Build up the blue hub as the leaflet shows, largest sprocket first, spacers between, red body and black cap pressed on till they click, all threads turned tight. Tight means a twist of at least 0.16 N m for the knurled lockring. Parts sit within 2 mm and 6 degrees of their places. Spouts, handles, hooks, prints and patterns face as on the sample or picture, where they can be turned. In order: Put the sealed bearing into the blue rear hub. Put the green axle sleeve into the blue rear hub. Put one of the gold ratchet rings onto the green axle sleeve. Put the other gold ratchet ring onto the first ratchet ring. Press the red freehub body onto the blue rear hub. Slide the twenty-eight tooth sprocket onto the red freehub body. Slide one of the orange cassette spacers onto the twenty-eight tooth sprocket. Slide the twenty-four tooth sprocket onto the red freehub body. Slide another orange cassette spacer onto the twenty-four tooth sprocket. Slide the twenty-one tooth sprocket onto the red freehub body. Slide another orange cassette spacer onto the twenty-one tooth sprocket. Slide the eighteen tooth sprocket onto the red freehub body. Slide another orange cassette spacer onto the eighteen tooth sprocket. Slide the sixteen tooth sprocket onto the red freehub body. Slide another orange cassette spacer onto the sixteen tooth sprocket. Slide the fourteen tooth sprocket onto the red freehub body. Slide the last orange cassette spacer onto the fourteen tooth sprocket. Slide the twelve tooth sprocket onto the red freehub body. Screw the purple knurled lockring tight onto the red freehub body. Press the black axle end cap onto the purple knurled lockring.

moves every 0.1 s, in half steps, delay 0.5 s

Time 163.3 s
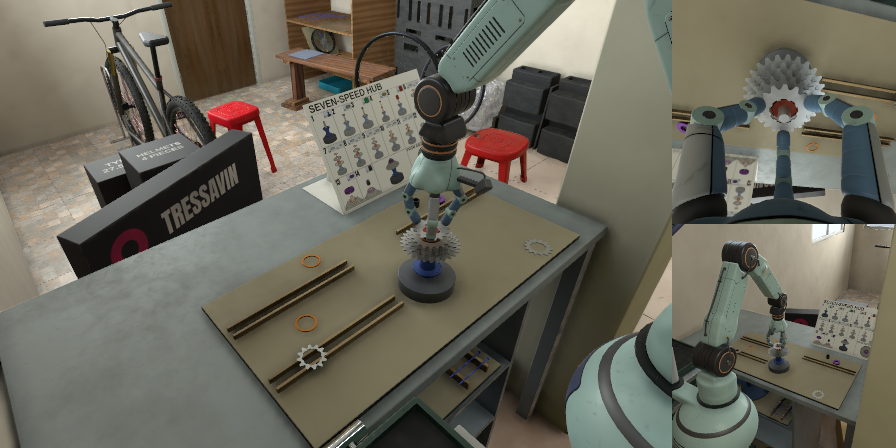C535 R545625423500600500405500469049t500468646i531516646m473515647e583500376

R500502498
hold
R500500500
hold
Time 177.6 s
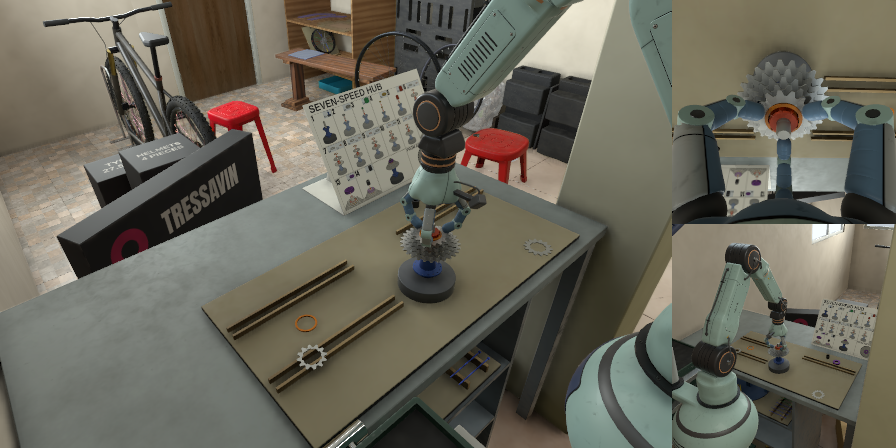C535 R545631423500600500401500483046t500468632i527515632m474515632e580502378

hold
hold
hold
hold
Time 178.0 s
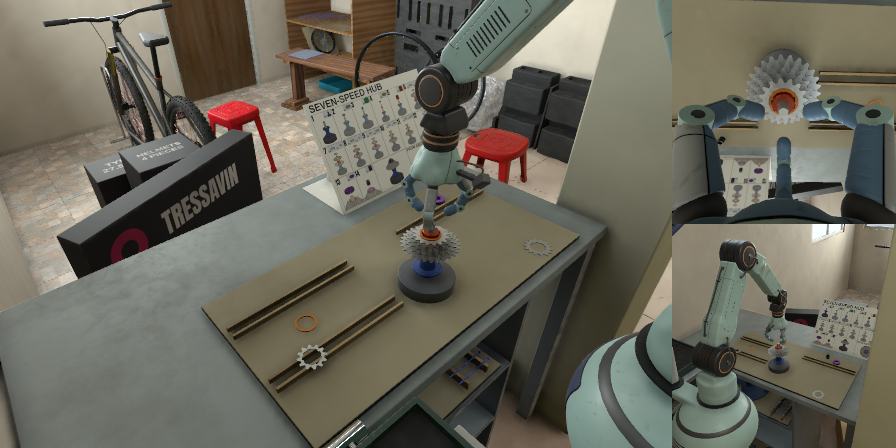C535 R545620423500600500401500483046t500469632i527515632m473515632e585498373

Rt500494506i505503506m495503506
Rt500480513i519511514m481511514
Rt500462514i529517514m471517514
Rt500460508i533519508m467519508
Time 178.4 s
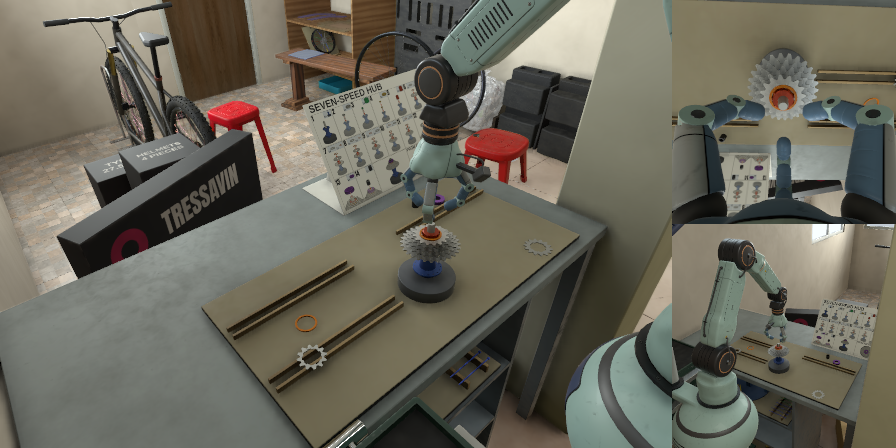C535 R545618423500600500401500483046t500469632i527515632m473515632e585497372

Rt500471501i524514501m476514501
Rt500486498i515509498m485509498
hold
hold
R504502501t500505500i495497500m505497500
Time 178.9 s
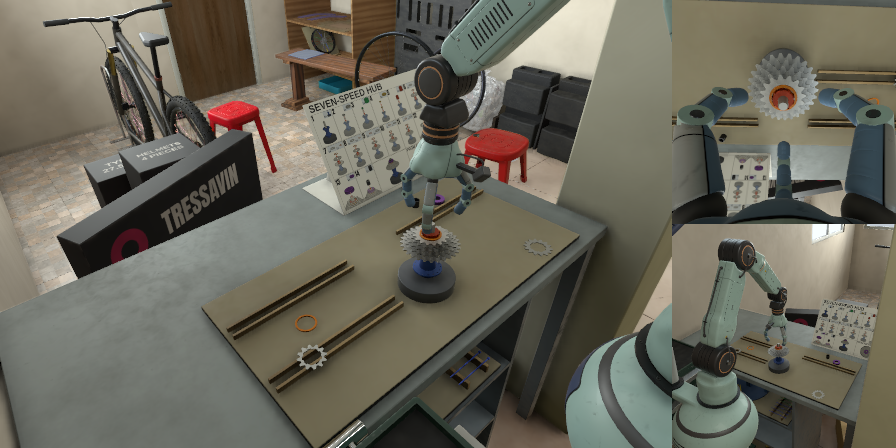C535 R545618423500600500401500483102t500439648i550529647m449529648e585497372

R510504502t500513500i489494500m511494500
R515506505t500512500i490494500m510494500
R523510509t500509499i491495499m509495499
R532514511t500506500i490495500m509495500
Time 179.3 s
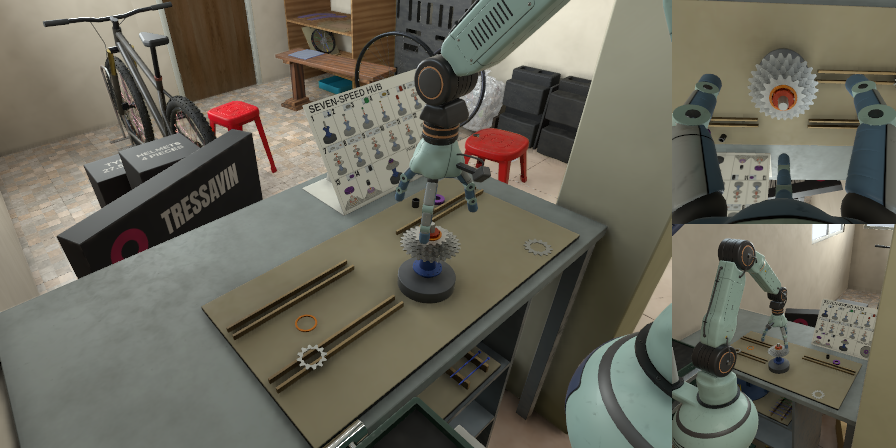C535 R545618423500600500401500483142t500418647i570540647m430541647e585497372

R538518514500498500500t500505500i490494500m510494500
R544520516t500506500i489494500m510494500
R551522517t500507500i490494500m510494500
R553522520t500508500i490494500m510494500
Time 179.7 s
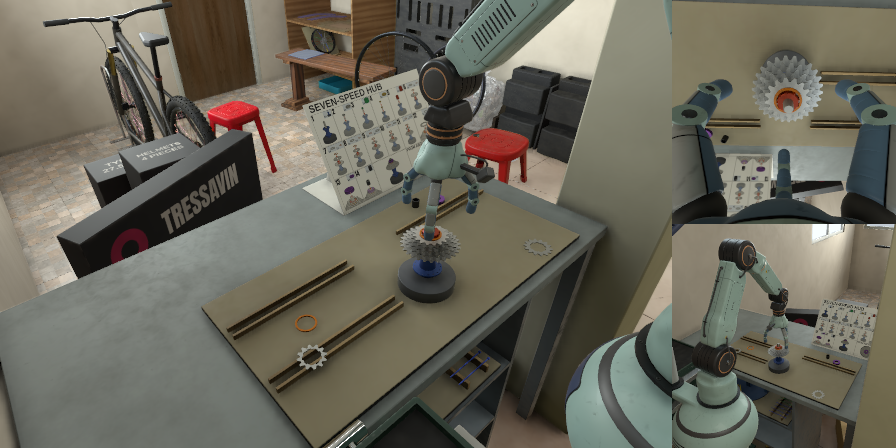C535 R547619424500600500401500483122t500431647i560534647m440534647e586497373

R553522520502498498500t500508500i490494500m510494500
R553524520t500508500i490494500m510494500
R553524520500498500500t500509500i491495500m510494500
R551524519t500509500i496497500m505498500
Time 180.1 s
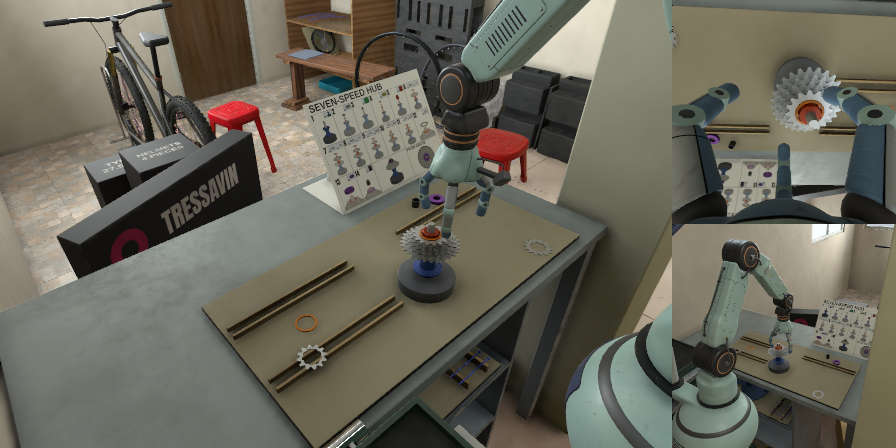C535 R556623427500600499402500482098t500438647i547527647m452528647e588498375

R553522520t500511500i496498500m504498500
R553522520500498498500i499500500m501500500
R553524518t500503499i493496498m507496498
R551524519t500505500i499499500m501499500
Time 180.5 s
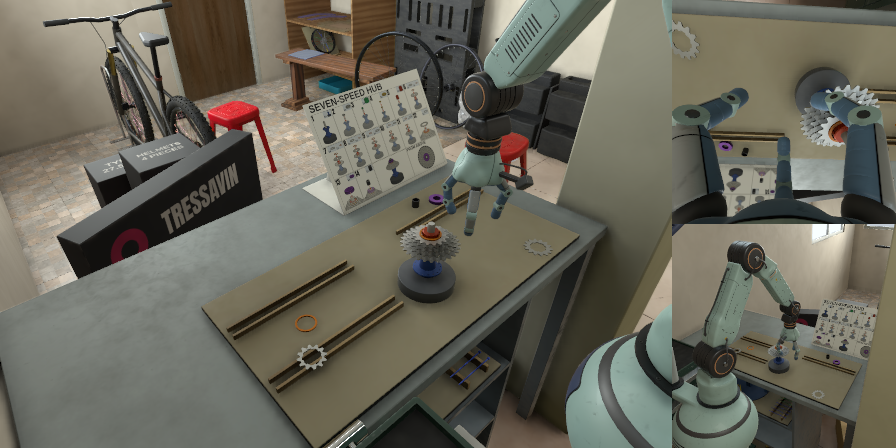C535 R568628431500600500402500481073t500449647i535520647m464521647e591499379

R551522519502498500500t500505499i496497499m504497499
R553522520t500510498i491495497m509494497
R553522520t500501500i502501500m498501500
R553524520500498498500
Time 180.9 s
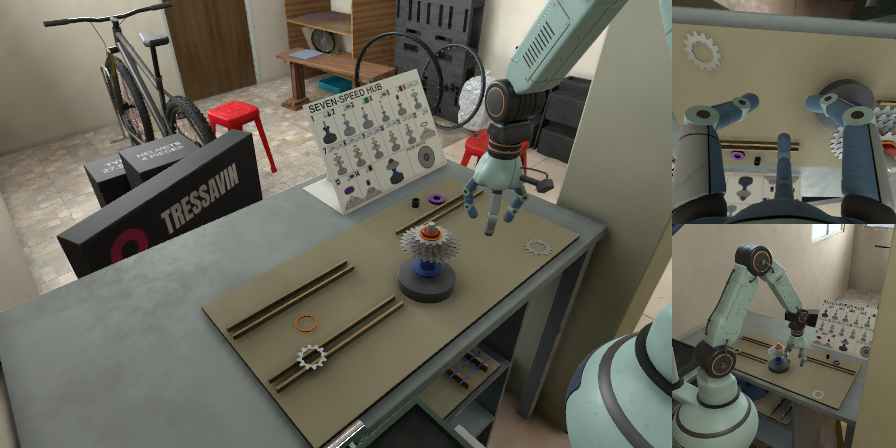C535 R579633435500600499402500480059t500460647i531518647m469518647e594501385

R553524520i506504502m494504502
R551524517
R551522517500498500500
R551522519
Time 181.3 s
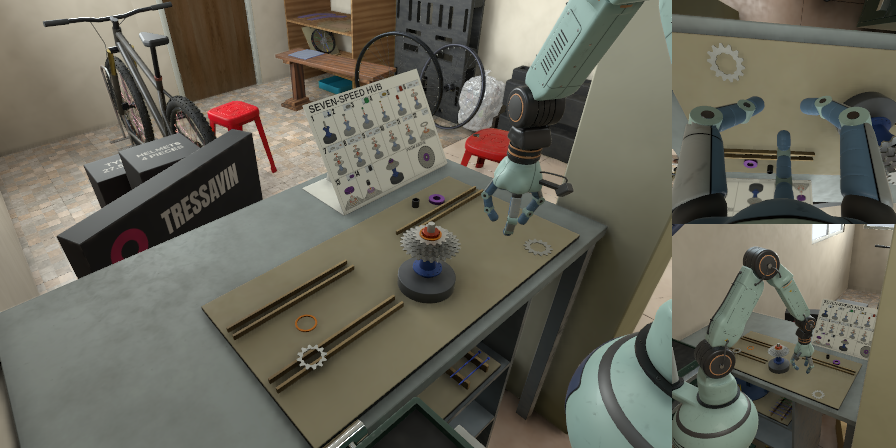C535 R591638440499600500402499479043t500468645i524514645m476514645e599503390

R551526519
R542530515500498498500
R532532511
R519530506
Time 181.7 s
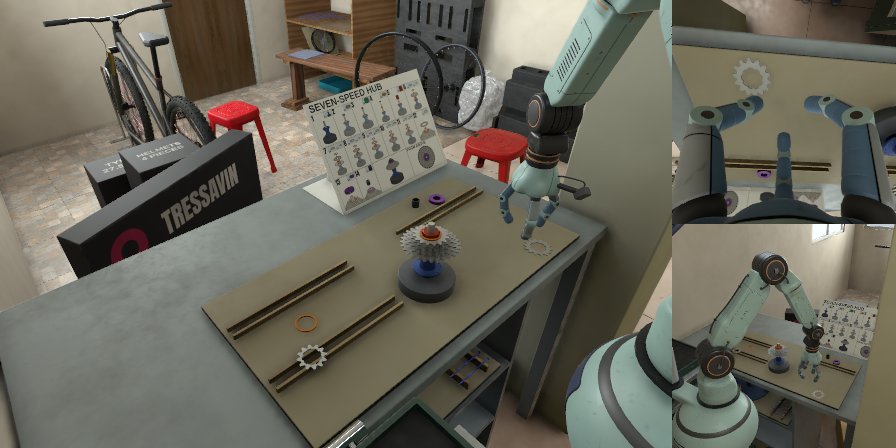C535 R601643443500600500402500478054t500465646i530517646m470517646e604507396

R509526504
R503518503
R502512500
R500506500
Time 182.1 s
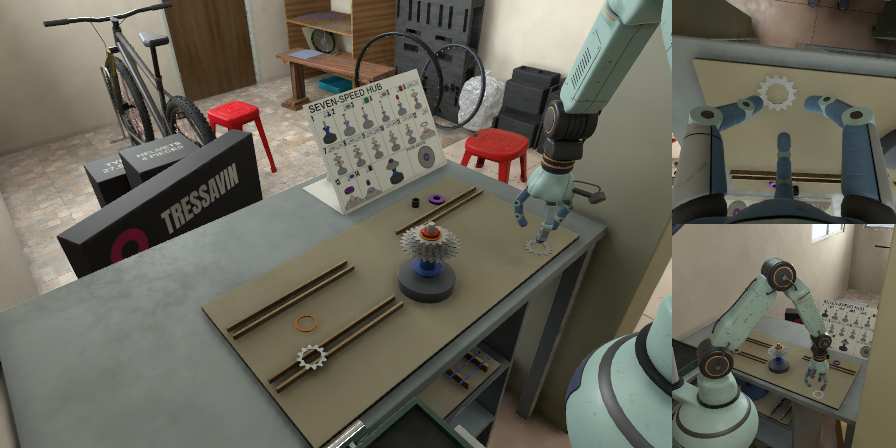C535 R612649447500600499403500476054t500465646i530518646m470517647e609512402

hold
hold
R498506500
R498514500
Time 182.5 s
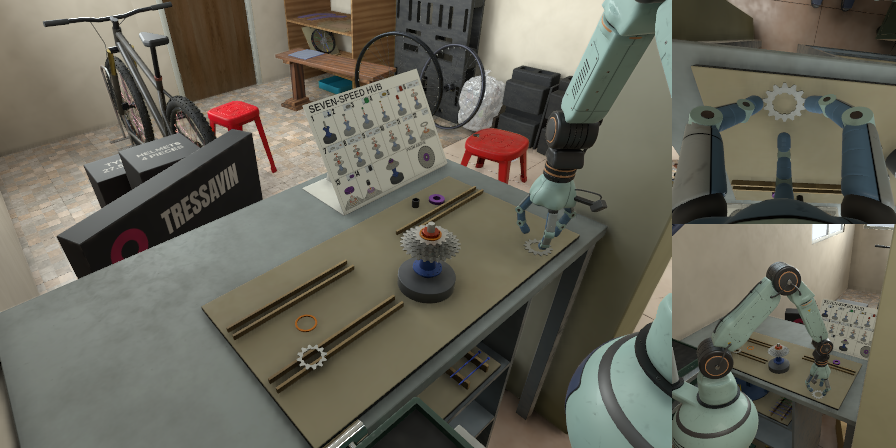C535 R614654448500600500403500476054t500465646i530518646m470517647e610516406

R500520500
R500520500502502500500
R500516500
R498514500500500500500
hold
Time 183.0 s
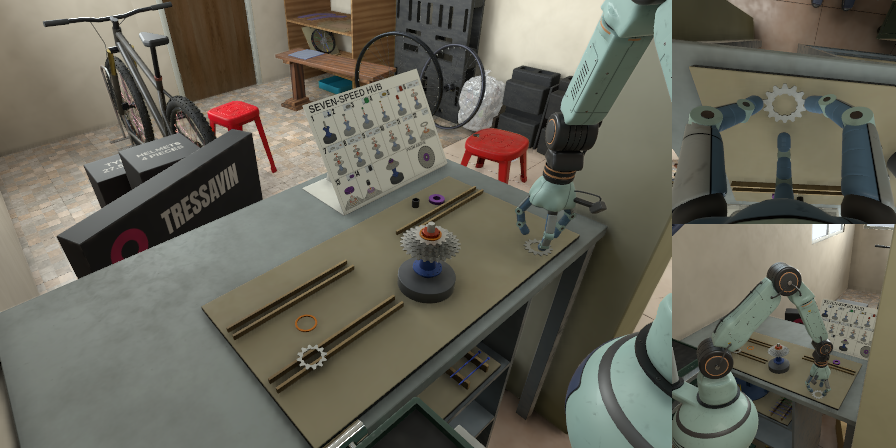C535 R614655448500600500403500476054t500465646i530518646m470517647e610516406

hold
Rt500505500i496498500m504498500
hold
Rt500505500m504498500
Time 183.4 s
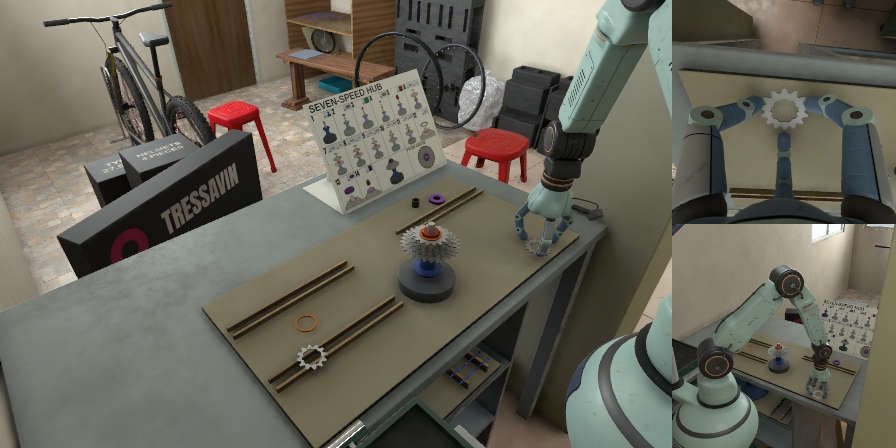C535 R614659448500600500403500477054t500465646i530518646m470517647e610519409

R502502500t500505500i496498500m504498500
Rt500505500i496498500m504498500
Rt500505500m504497500
Rt500505500i501500500m505497500
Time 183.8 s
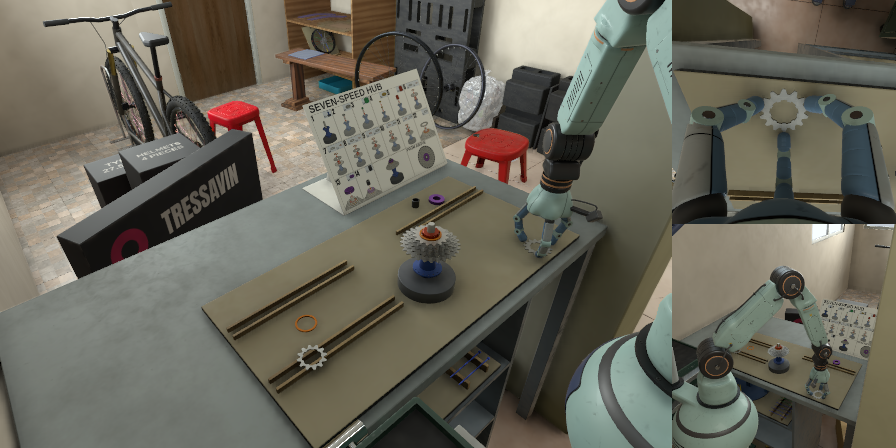C535 R614660448500600500403500477051t500467646i530517646m471517647e610520409

Rt500501500i499499500m501499500
Rt500508496i489494496m511493495
Rt500516493i479488491m521487490
Rt500522489i472484485m528483484
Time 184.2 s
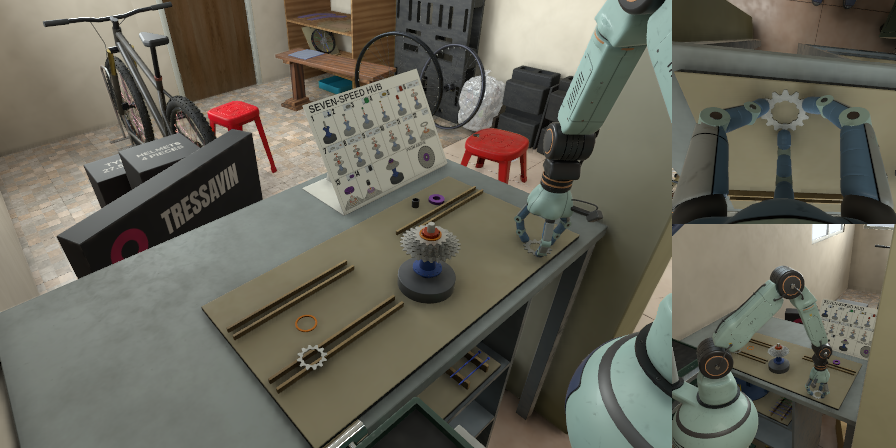C535 R614660448500600500403500477043t500473646i527516647m474515647e610519409

Rt500522490
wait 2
R500496500
R498486500
R492464498
R483448494
R459438483500498500500
R432434475
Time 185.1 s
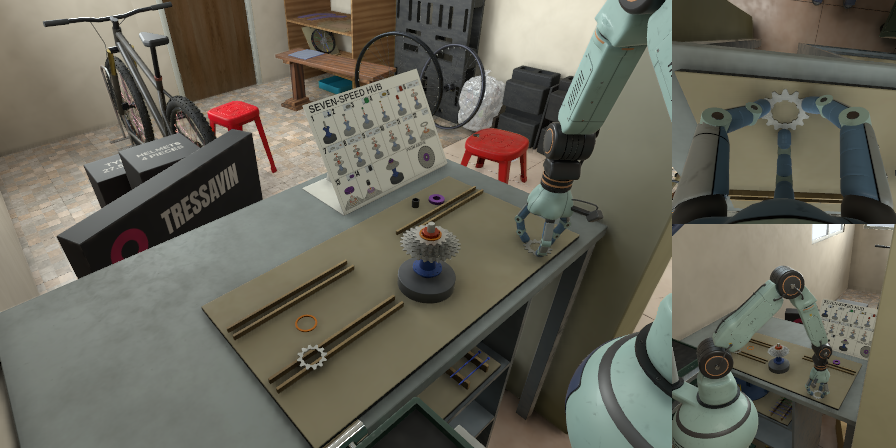C535 R614660448500600500403500477042t500474647i528515646m475515647e610519409

R419434470500498500500
R413436467500496500500
R413436469
R413436469498498502500
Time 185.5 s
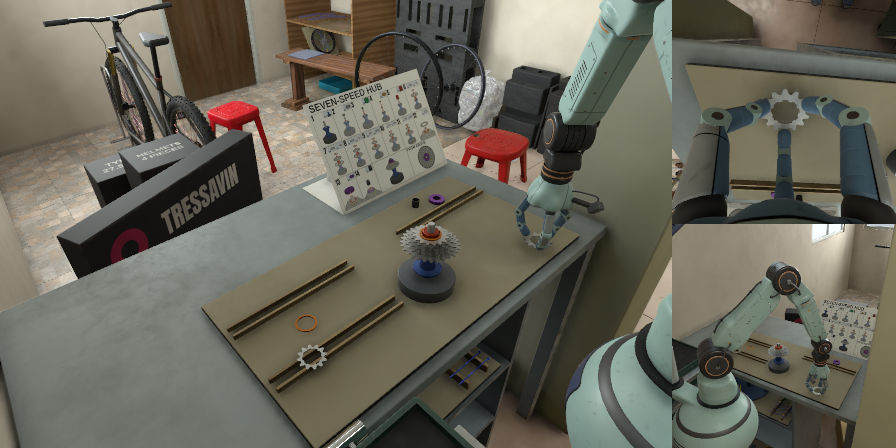C535 R612653448500600500403500477042t500474647i528515646m475515647e609514405

R415436469498498502500
R413436469500496502500
R411442468
R407452465498498502500
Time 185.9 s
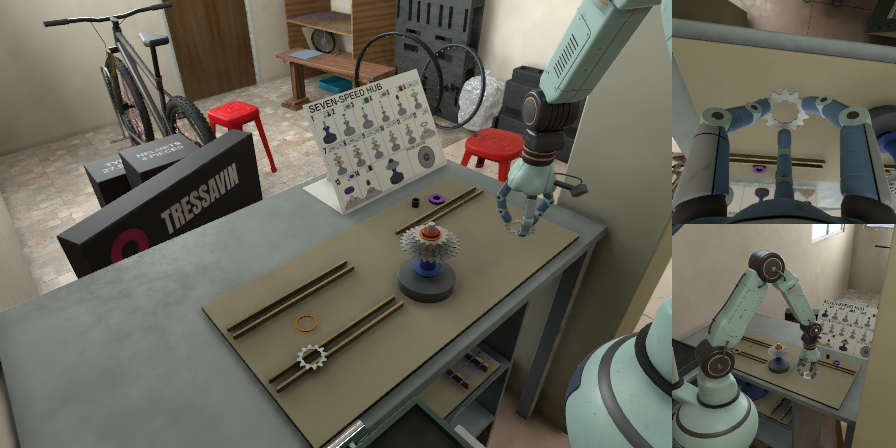C535 R598640442500600501403501475042t500474647i528515646m475515647e601504392

R401466464498496502500
R397482463
R411504468500496502500
R428524474
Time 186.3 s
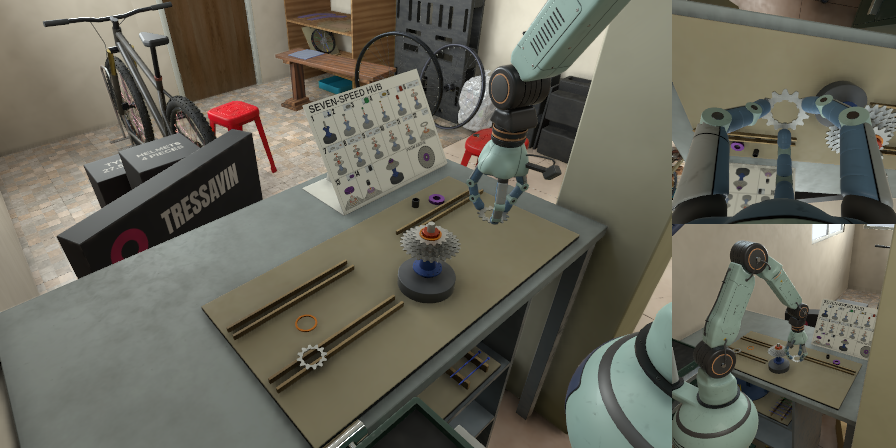C535 R577625435500600501404501473042t500474647i528515646m475515647e596497379

R456534484
R482530496
R496518499
R500506500
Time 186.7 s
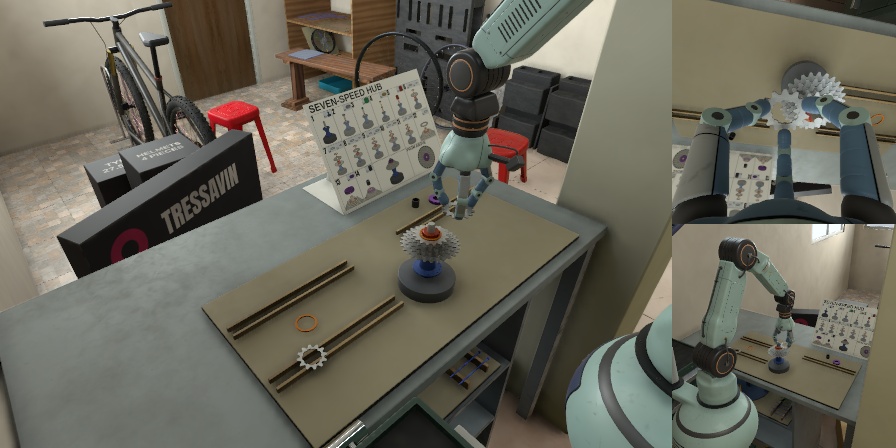C535 R556617427500600501404501471042t500474647i528515646m475515647e590496372

hold
hold
R502502500
R502506500
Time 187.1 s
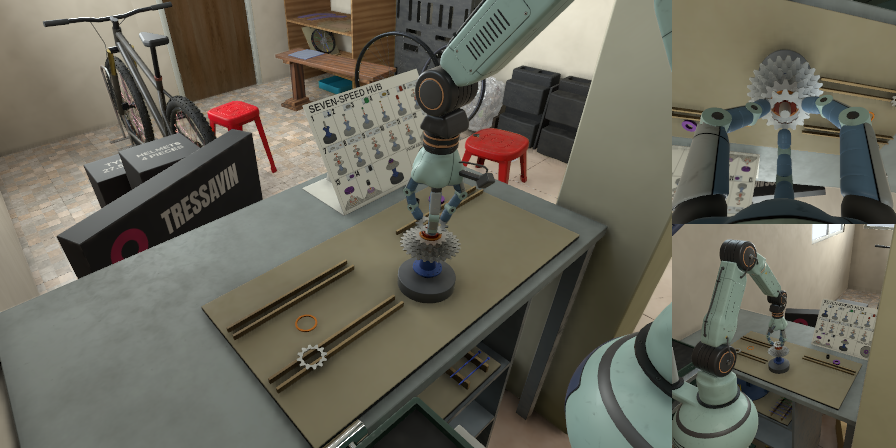C535 R545622423500600501405500469042t500474647i528515646m475515647e584499374

R500510500
R500510500
R500510500
R500510500
R500508500
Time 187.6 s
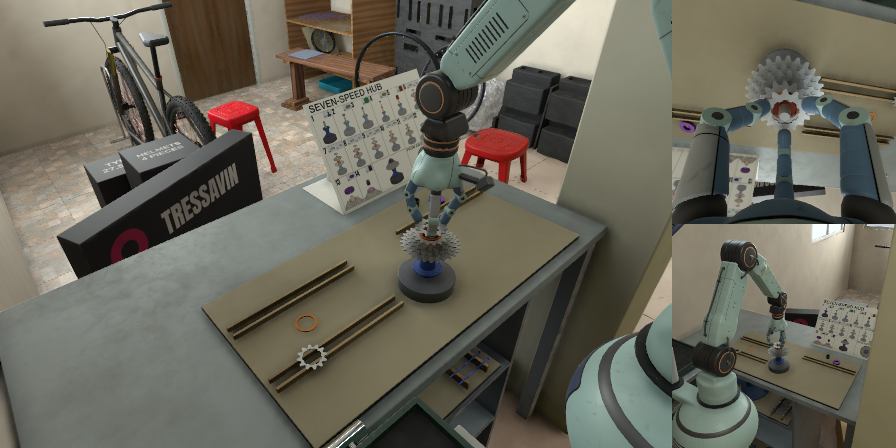C535 R545623423500600501405500470042t500474647i528515646m475515647e584499375

R500504500
hold
hold
Ri472484486m527484485
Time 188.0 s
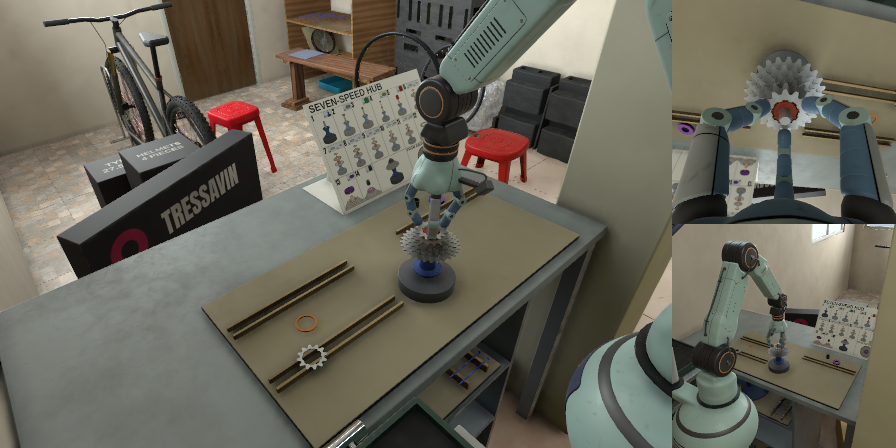C535 R545625423500600501405500470042t500474647i528515646m475515647e583500376

Rt500515493i478488490m520488489
Rt500502498i492496497m506496497
Rt500493500i501501500m496502500
Rt500491500i503502500m494503500
Rt500492501i503503500
Ri502502500m497502500
Rt500499500
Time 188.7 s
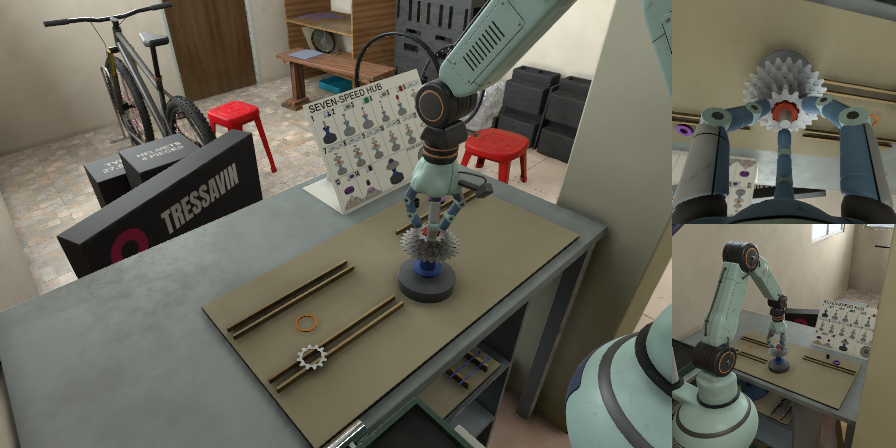C535 R545627423500600501405500470042t500474646i528515647m475515647e582500376

hold
R500492500t500501500
R500484500
R500470500
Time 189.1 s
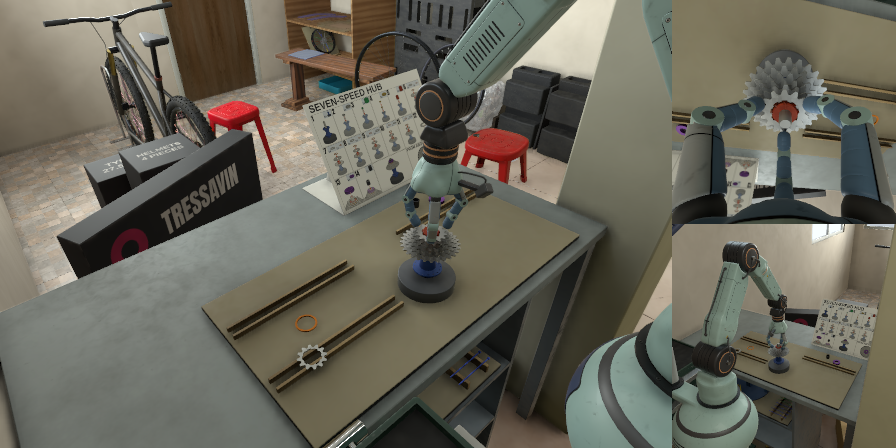C535 R545627423500600501405500469052t500466646i529517646m470517647e582500376

R500462500
R500466500
R500478500
R500490502
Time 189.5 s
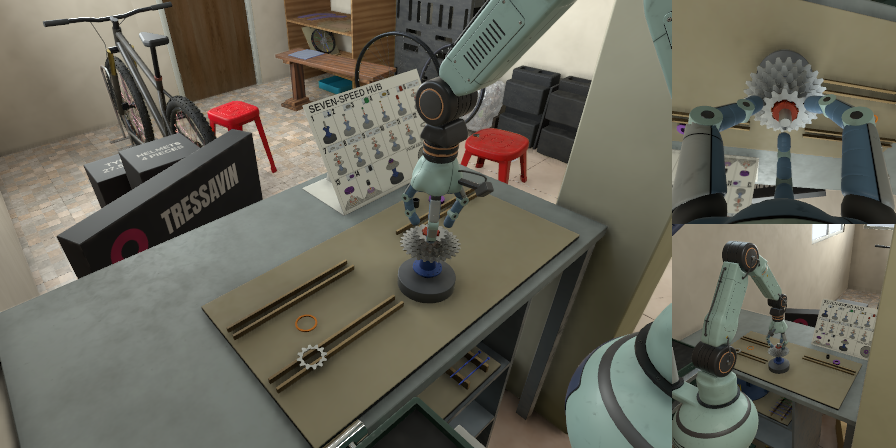C535 R545626423500600501405500470054t500465646i530518646m470518647e583500376

hold
R500500500
hold
Rt500499500
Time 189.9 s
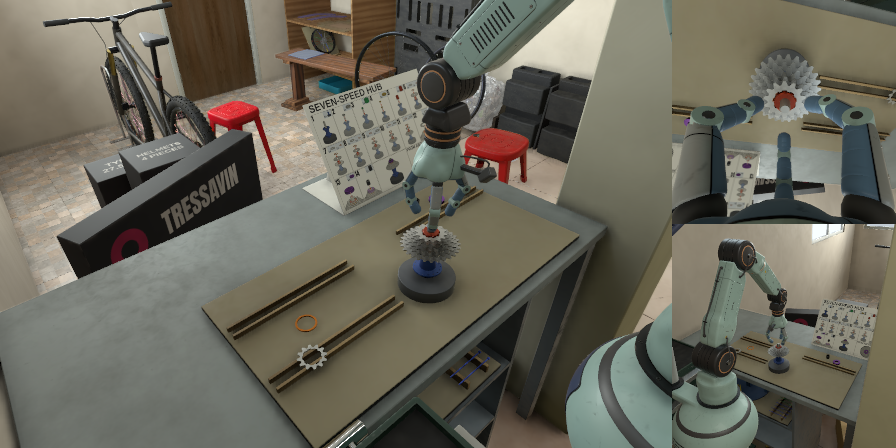C535 R545618423499600501405500470054t500466647i530518646m470518647e585497372

Rt500493502i506503502m494503502
Rt500479504i519511504m481511504
Rt500465502i532518502m468518502
Rt500462498i533519498m467519498
Rt500474496i523513496
Rt500487497
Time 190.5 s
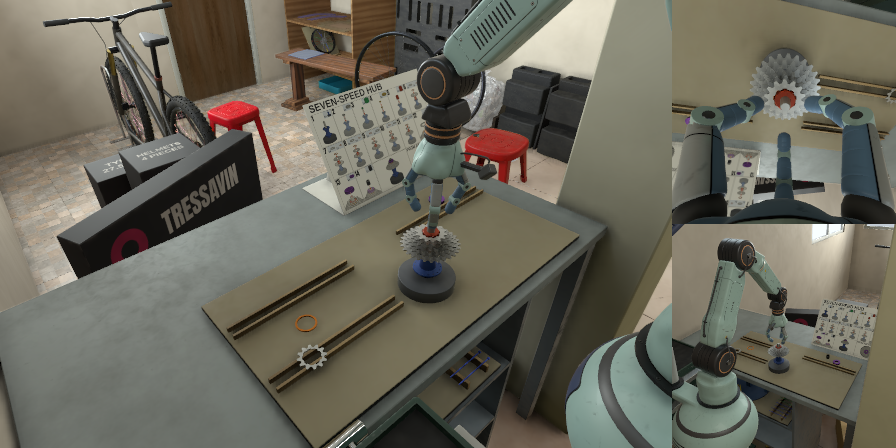C535 R545618423500600501405500470054t500466647i530518646m470518647e586497372

Rm496502498
hold
hold
R498496500t500506500i495497500m505497500
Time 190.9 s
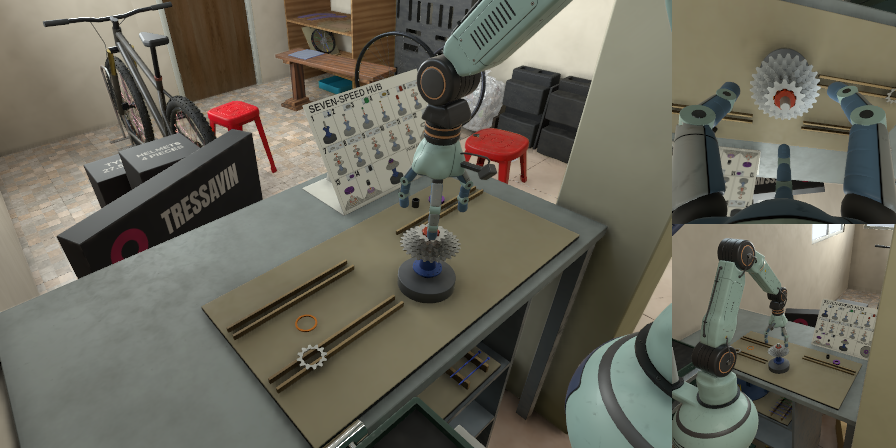C535 R545618423500600501405500470123t500430650i560534650m440535650e586497372

R498492500t500513500i490494500m510494500
R495490497500502500500t500512500i490494500m510494500
R487490495500506500500t500509499i491495499m509495499
R475490491500512500500t500506500i491495500m509495500
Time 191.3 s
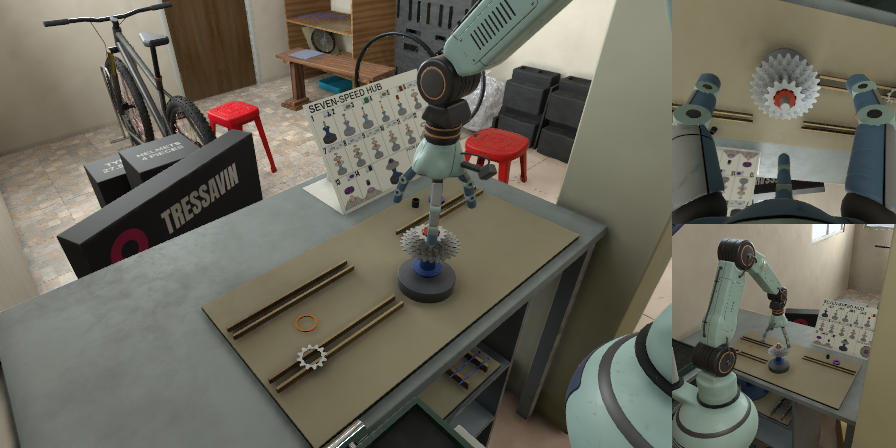C535 R545618423500600501405500470142t500417647i570541647m430540647e586497372

R466492486500514500500t500505500i490495500m510494500
R457496482500516500500t500506500i490494500m510494500
R451500481500518500500t500507500i490494500m510494500
R451504481500518500500t500508500i490494500m510494500
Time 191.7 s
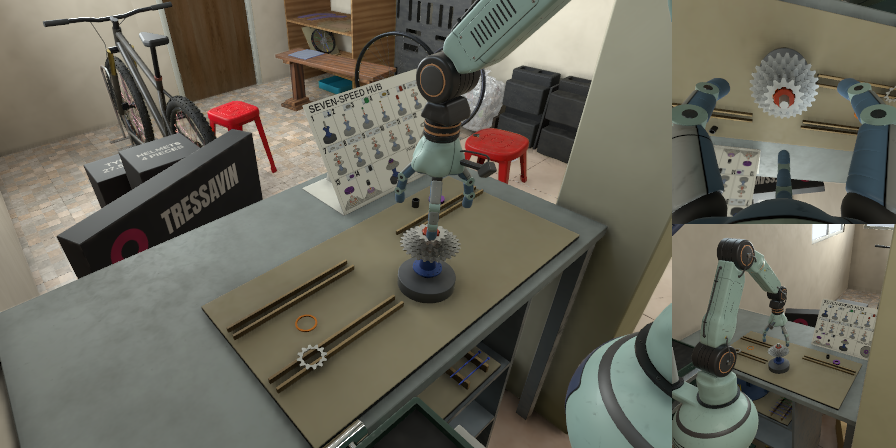C535 R545616423500600501405500470126t500429647i561535647m439535647e586497371

R453510482498518500500t500508500i490494498m510494498
R453516482498520502500t500508500i490494494m510494494
R453520482500518502500t500509500i490494490m510494490
R453526482500516500500t500509500i491495488m509495488
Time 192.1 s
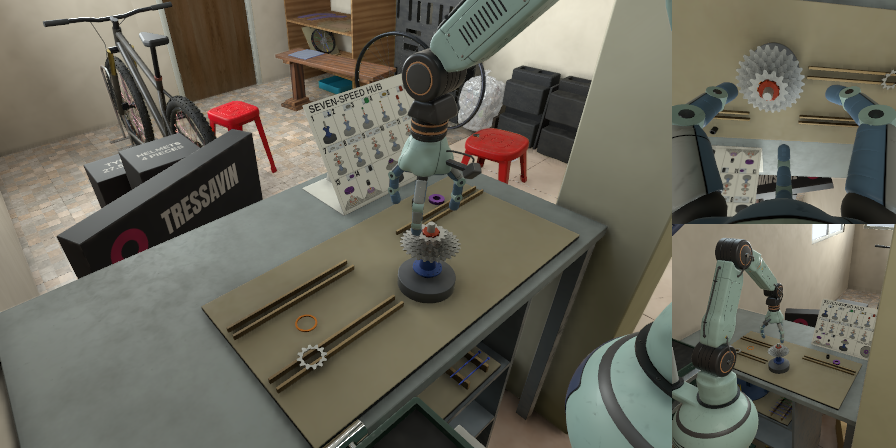C535 R538615420500600501402500480103t500437647i550529647m450528647e584497370

R451530479500516500500t500512494i496498494m504498494
R453534482500516502500t500512490i497498496m503499496
R455536482500514502500t500511487i499499498
R457536482500516500500t500508495i496498497m504498497
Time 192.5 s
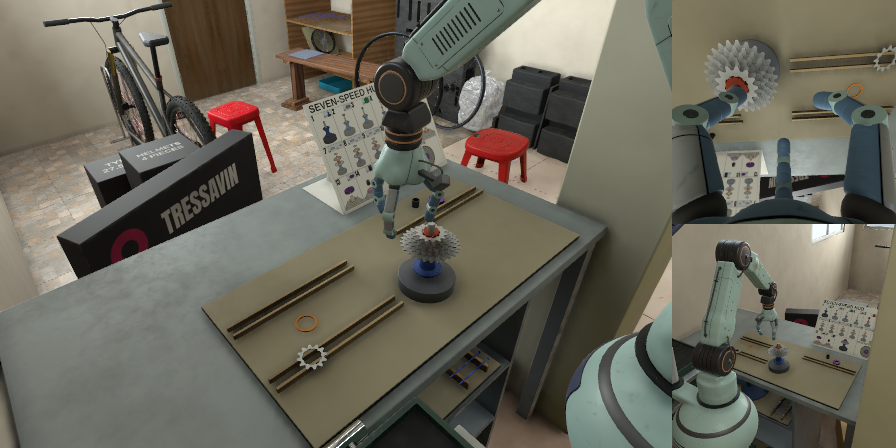C535 R529616417501600500400501492080t500445647i539522646m461522645e578500371

R457536482500516500500t500506502i491495495m509495495
R457536482500516502500t500498503i501500500m499500500
R459536483500516502500t500499496
R457536482500516502500t500499495
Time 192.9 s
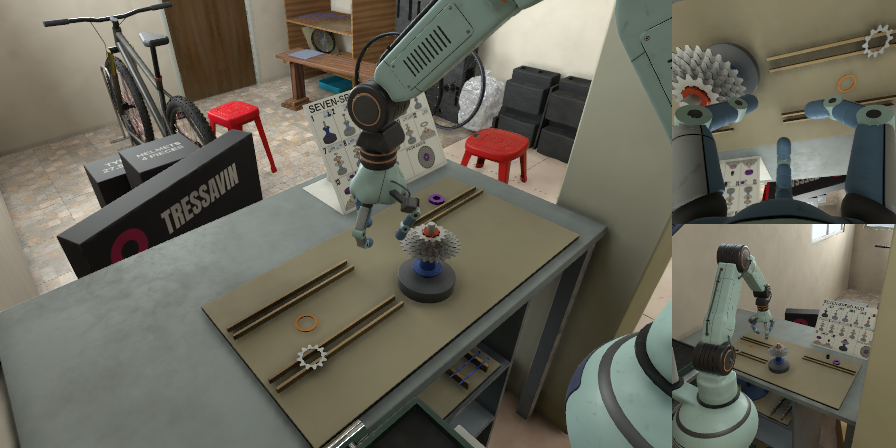C535 R517623412500600501400500507054t500461641i529517634m471516634e570504372

R457538482500516500500t500500497m498501501
R457536482500516500500t500500499
R456536484500516502500
R456536484500516502500
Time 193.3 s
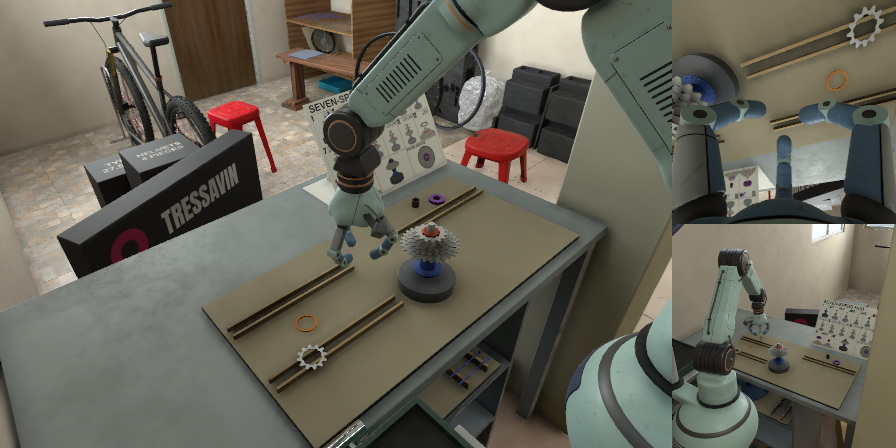C535 R507631408501600500402500519040t500469638i523513630m477513630e562510373

R459536483500516500500
R459538483500516500500
R461540483500516500500
R468540487500512502500
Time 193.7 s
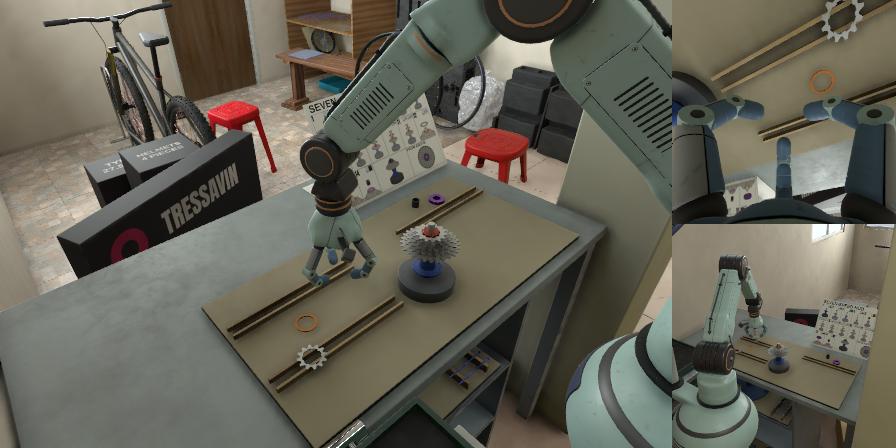C535 R498639405501600500405501531048t500468633i528515632m473516633e553517373

R475538491500510502500
R485532495
R493526496
R498518500
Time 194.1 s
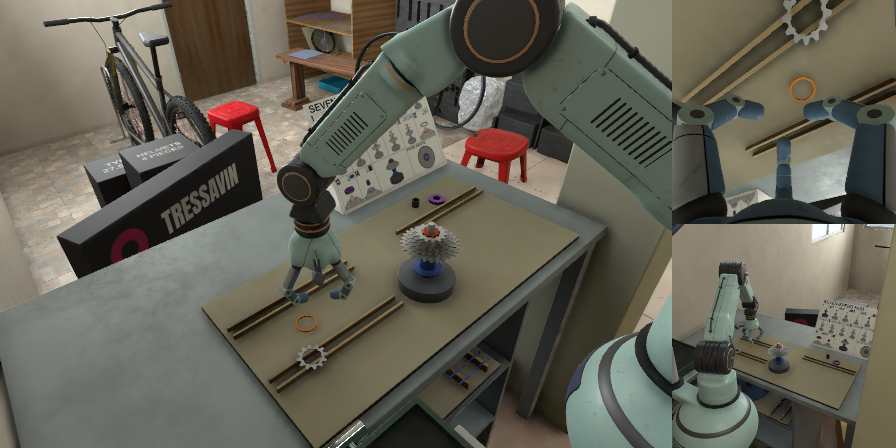C535 R489647401501600500409501542048t500468633i528515632m473516633e546525373

R500512500
hold
R500502500
hold
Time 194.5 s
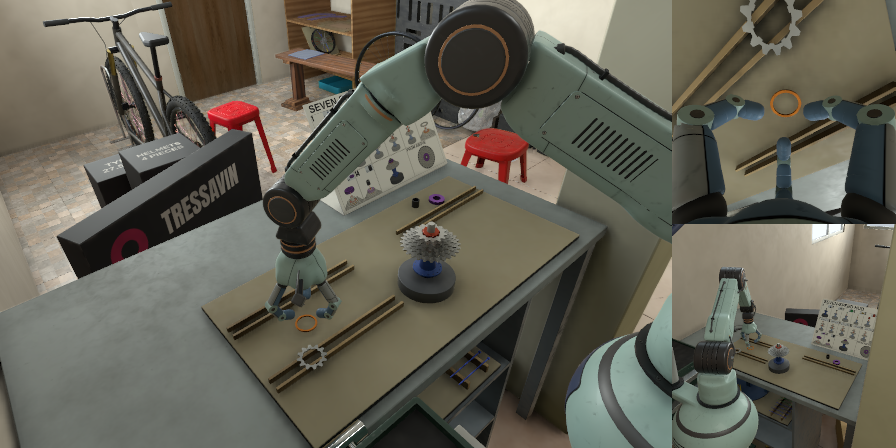C535 R483655399501600500413501549048t500468633i528515632m473516633e540533373

hold
R500508500
R500514500
R500518500
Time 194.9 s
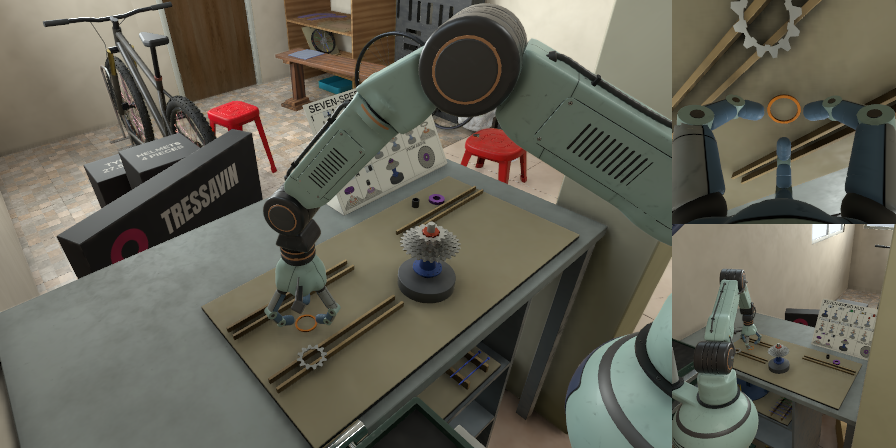C535 R483658399500600500413500549048t500468633i528515632m473516633e539535373

R500520500
R500518500
R500514500
R500508500
hold
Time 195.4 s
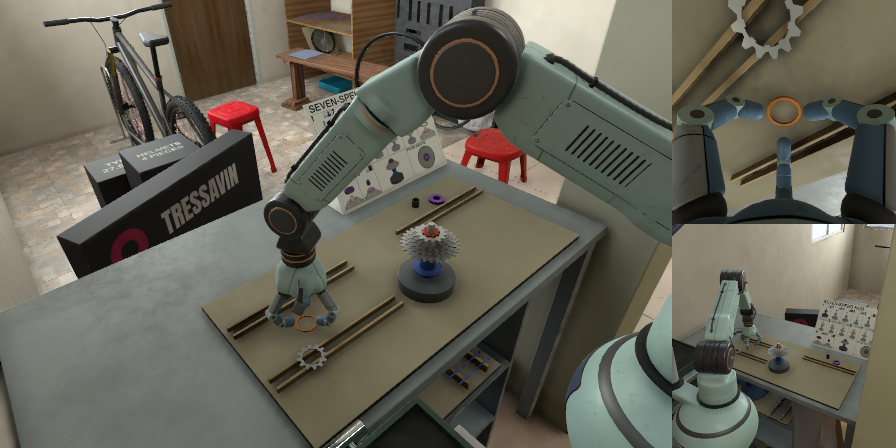C535 R483660399500600500413500549048t500468633i528515632m473516633e539536374

Rt500505500i496498500m504498500
hold
Ri496498500m504498500
Rt500506500i496498500m504498500
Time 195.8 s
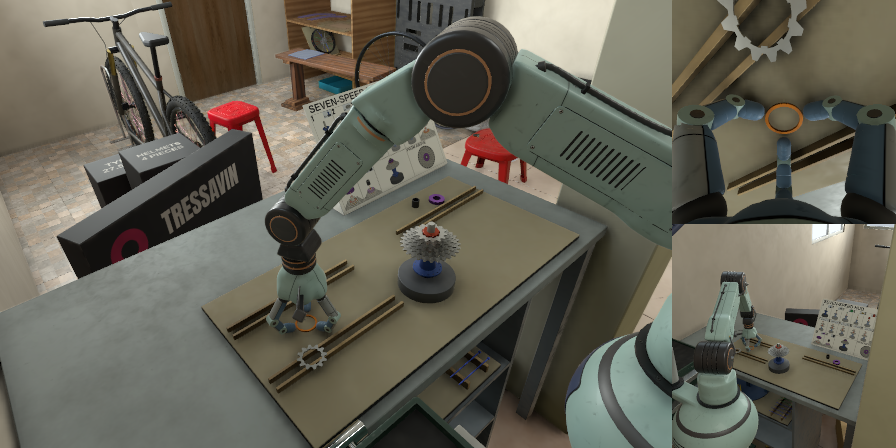C535 R483663399500600500413500549048t500468633i528515632m473516633e538538374

Ri496498500m504498500
Ri496498500m504498500
Rt500500499i498499499m502499499
Rt500502497i495497497m504497497
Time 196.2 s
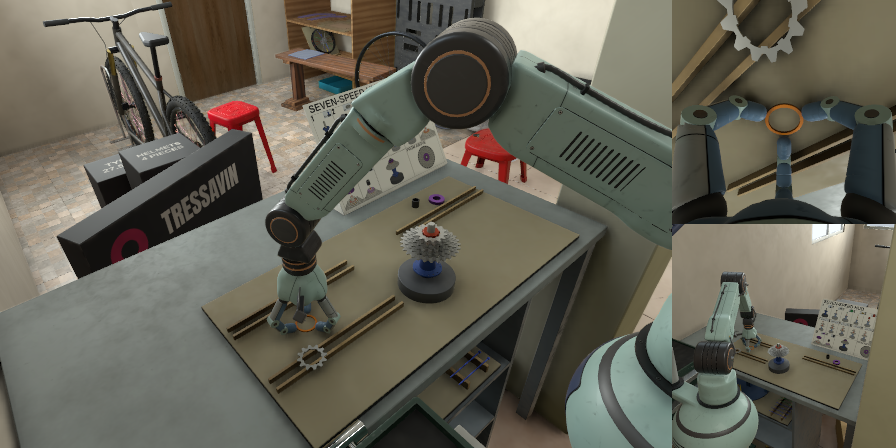C535 R483664399500600500413500549042t500471633i525514632m475514632e538538374

Rt500502498
hold
hold
R500494500t500504499m505497498
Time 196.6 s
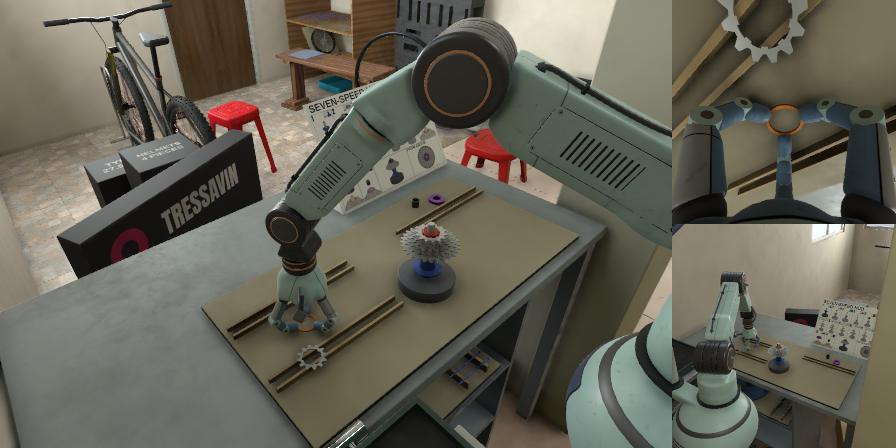C535 R483664399500600500413500549035t500475633i523513633m478513633e538538374

R500482500t500504498i494497497m506497497
R505464503t500505498i493497497m507496497
R515450505t500506497i492496496m508496496
R540442515i491496496m509495496
R564438526t500507497i490495495m509495495
R577438531t500507496m510494494
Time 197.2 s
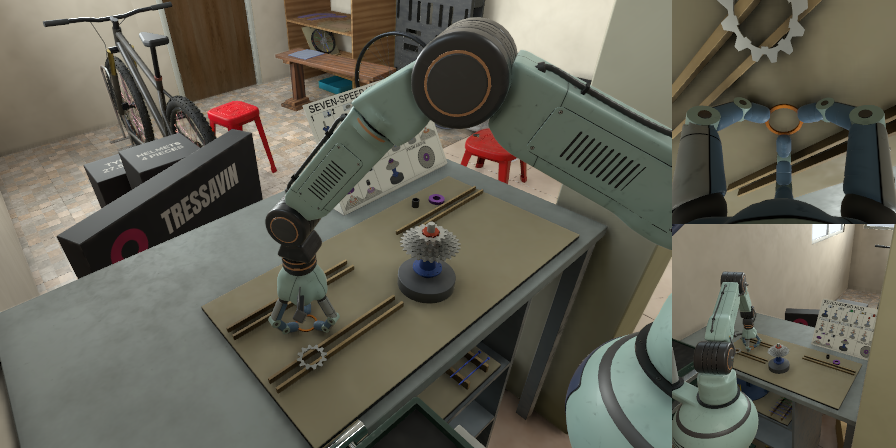C535 R483663399500600500413500549035t500475632i522512632m478512632e538538374

R579438532t500508496i489495494m511494494
R580438530
R580440530
R579440532
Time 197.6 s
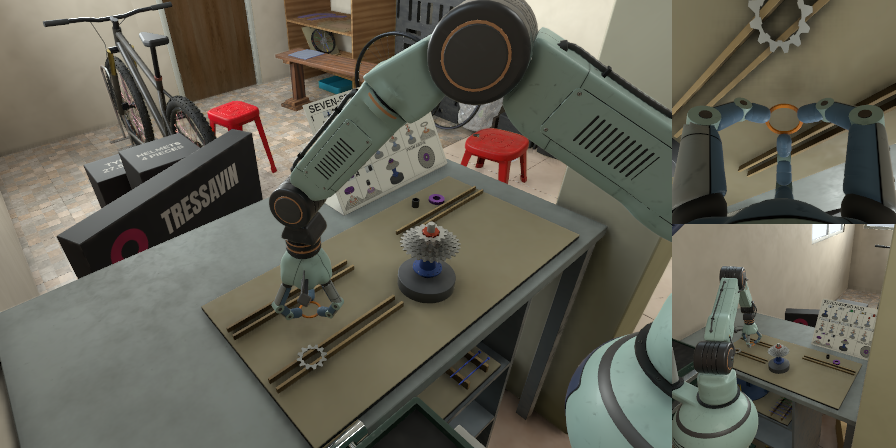C535 R487653400500600500413500549034t500475632i522512632m478513632e543530374

R579440532
R579440532
R581440532
R583444532
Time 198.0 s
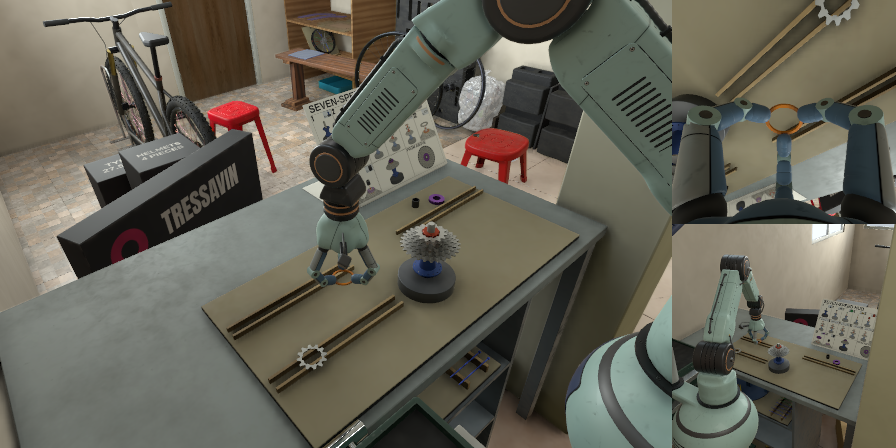C535 R504640407499600500413500549034t500475633i522512632m478513632e557515375

R581452532
R577474531
R568500527
R545530518
